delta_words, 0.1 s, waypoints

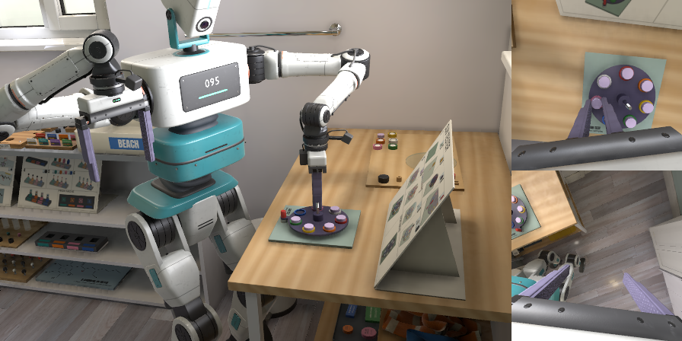R -324 444 1108, 0 100 0, -72 0 -69, 128. L 124 704 1378, -1 100 0, -5 0 -100, 24. Base. Camera 748, -3 40 92, 100 7 0

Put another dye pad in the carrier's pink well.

R near 1 L up 1 tipaway 0 open 10 B500500500
